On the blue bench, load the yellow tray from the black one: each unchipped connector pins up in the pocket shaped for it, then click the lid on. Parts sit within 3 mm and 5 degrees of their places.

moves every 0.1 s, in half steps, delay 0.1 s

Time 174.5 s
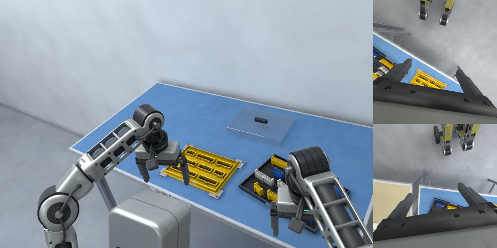C535 R543669364500600500403500524110e554641298 L462666416500600500403500524110e408634374

hold
R500496500 L500496500
R500486500e500486500 L500488500e500486500
R500474500e500472500 L500474500e500472500
R500464500e500462500 L500462500e500462500
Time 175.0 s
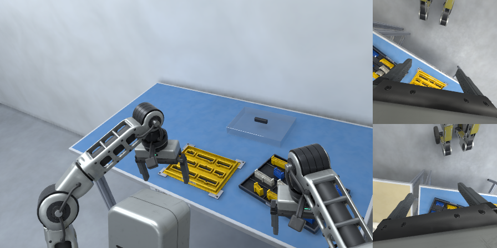C535 R543667364500600500403500524110e554640298 L462664416500600500403500524110e408633374

R500454500e498458501 L500454500e503460501
R500448500e497456504 L500448500e505460502
R500454500e499458503 L500452500e503460501
R500460500e500460500 L500460500e500460500
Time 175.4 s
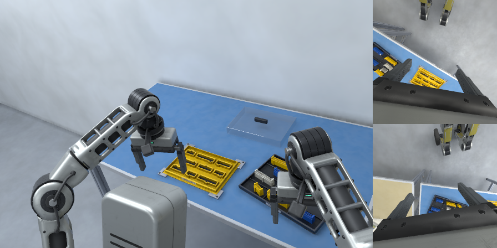C535 R543657364500600500403500524110e553631298 L462653416500600500403500524110e409625374

R500460500e500460500 L500462500e500460500
R500462500e500460500 L500462500e498460501
R500462500e502460499 L500462500e500460500
R500462500e502460499 L500462500e500460500
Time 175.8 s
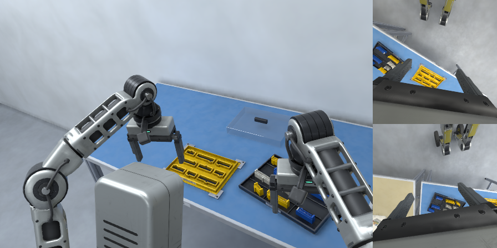C535 R543648364500600500403500524110e553622299 L462644415500600500403500524110e409616374

R500460500e500460500 L500462500e500460500
R500460500e500460500 L500460500e500460500
R500460500e500460500 L500460500e500460500
R500460500e500460500 L500460500e500460500
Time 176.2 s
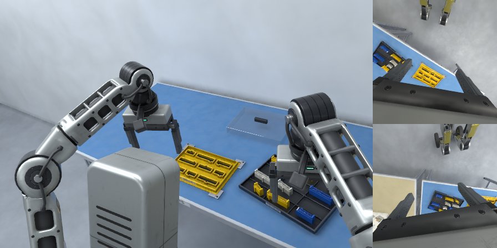C535 R543639364500600500403500524110e553613298 L462636416500600500403500524110e409607374

R500462500e500460500 L500462500e500460500
R500466500e502462499 L500466500e497460499
R500476500e504466495 L500474500e495462498
R500488500e504480498 Le496476500
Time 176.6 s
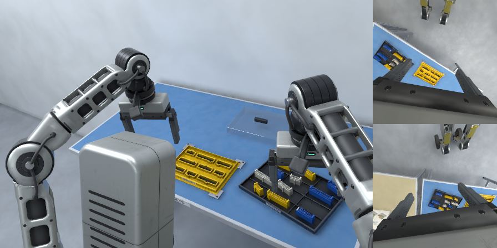C535 R543631364500600500403500524110e553605298 L462628416500600500403500524110e408598374

L500496500
hold
hold
hold
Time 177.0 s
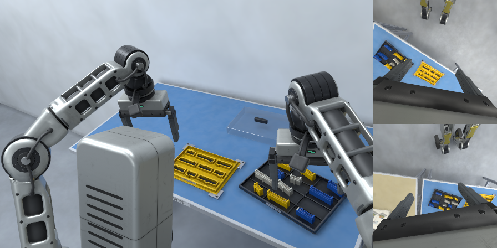C535 R543631364500600500403500524110e554602298 L462627416500600500403500524110e408595374

B501500501
B508500504
B518500509
B530500515
B541501521
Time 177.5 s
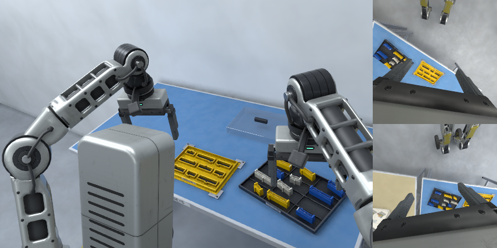C535 R543630368500600501403500523110e555602303 L461626418500600500403500522110e408595377

B550501525
B556502529
R499500503 B561502531
B564502533
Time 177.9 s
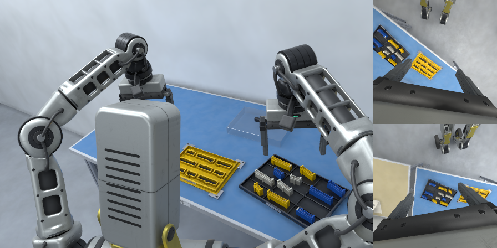C535 R543630396500600500401500516110e560602331 L458627440500600500401500515110e408595393

B564502533
B563502532
B559501530
B553501528
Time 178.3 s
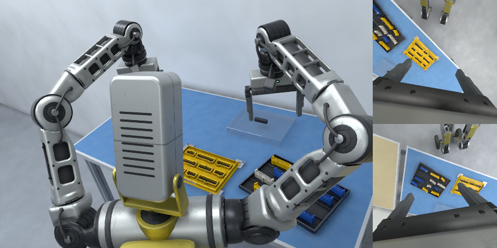C535 R540630432500600500400500506110e563602369 L451627467500600500400500505110e405595416

L499500498 B546501524
B537501519
B526501513
B514500508
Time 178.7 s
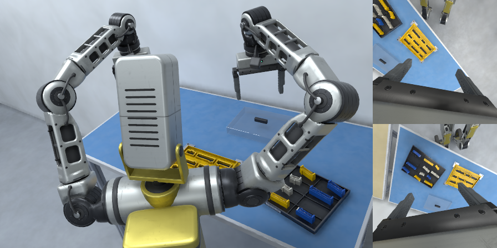C535 R535630459500600500400500498110e563602397 L443627487500600500400500498110e402595432

hold
L503498495
R502500498
hold
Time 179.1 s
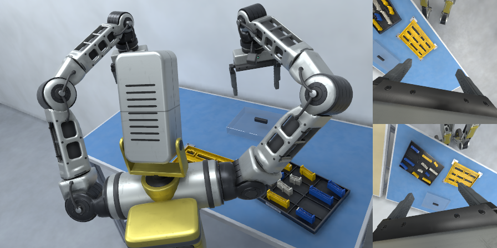C535 R534630463500600500400500497110e562602402 L442627490500600500400500496110e401595435

hold
hold
hold
E498505
E490526
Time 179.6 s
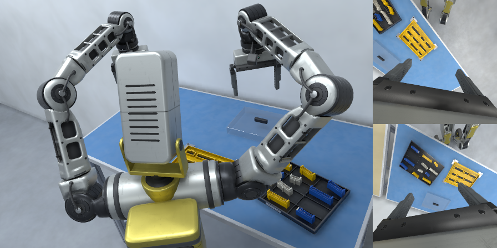C535 R534630463500600500400500497110e563602402 L442627490500600500400500496110e402595435

E480555
E471580
E469586
E475569
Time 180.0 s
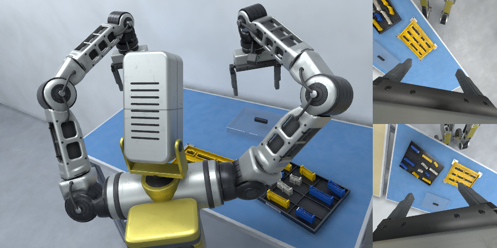C535 R534630463500600500400500497110e563602402 L442627490500600500400500496110e402595435

hold
hold
hold
hold
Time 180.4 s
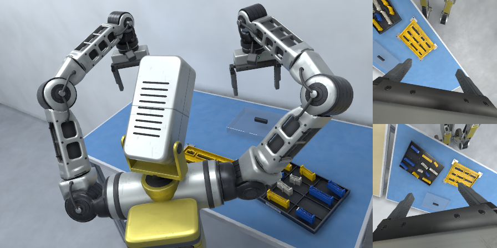C535 R534630463500600500400500497110e563602402 L442627490500600500400500496110e402595435

hold
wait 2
R511510496496516500500e515512505 L483500496e480502499
R522522491492536501500e522518502 L467500492e459506499
R532532487488554503500 L448500488e439510498
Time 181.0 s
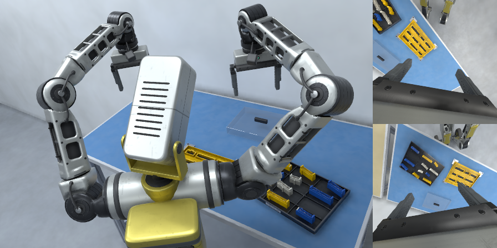C535 R535631463500600499400500502110e564603403 L441627490500600500400500496110e400595435

R540540482486568503500 L436500485e431510493
R545546478483580507500 L425500480e425516491
R548550479482586509500 L421500480
R548550481486586512500 L417500481
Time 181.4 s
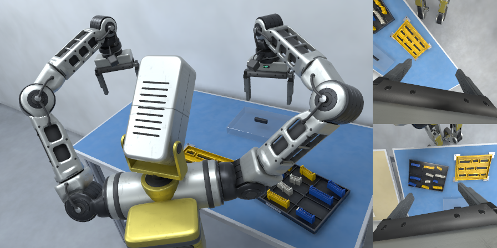C535 R543640459494599490413499549110e568607399 L427627486500600500400500496110e385598434

R547550483488586513500e515524457 L416498480
R547550483489588515500e507520452 L418498479
R548548485491588516500e516534448 L418500479
R549548487497586519500e518546443 L419500481
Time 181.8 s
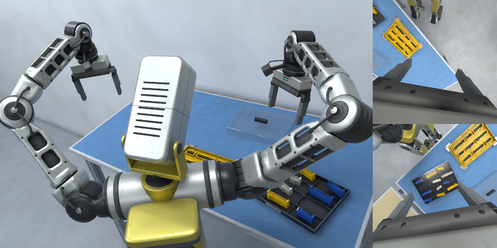C535 R554651455475596490463500593110e571612390 L409627482500600500400500496110e371602428

R550550491499586520500e513550436 L419500481
R550550491503588518500e507554432 L416500480e464514465
R551548493504586516500e507564431 L419500481e476504456
R546540492505572513500e504564440 L432500482e486498460
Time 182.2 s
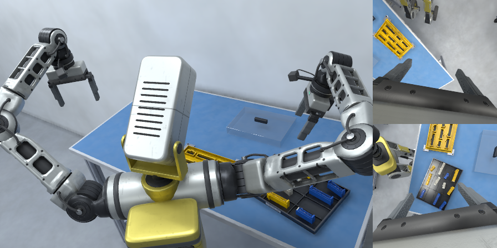C535 R565662453461591512528500596110e574623376 L391627478500600500400500496110e361606421

R537532496506556510500e499554453 L449500486e492498469
R523522497504536505500e496536469 L465500494e497500482
R513512499501518502500e500522485 L480500499e497500493
R506504500500508500500e504516494 L492502501e499500498
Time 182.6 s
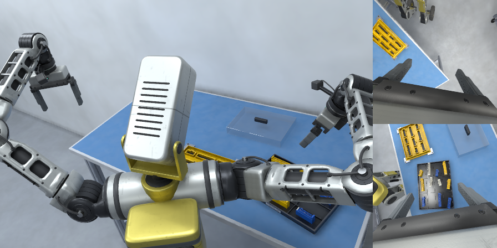C535 R573669451463587533566500575110e574635365 L379627475500600500400500496110e359606414

Re506516498
R500500500500500500500 L500500500
hold
hold
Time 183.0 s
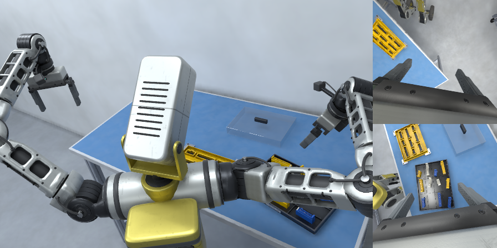C535 R573670451464587535569500572110e575638364 L378627475500600500400500496110e359606414

hold
hold
R503520497499480498476
R508544493497456497500
R516566491495434493500
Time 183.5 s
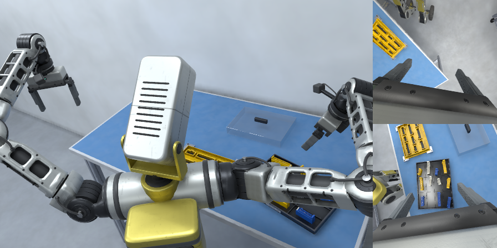C535 R574673451461587530561500579092e576639365 L378627475500600500400500496110e359606414

R521580487496418491500
R523590487498408490500
R525596486499404487500
R526602485501402487500
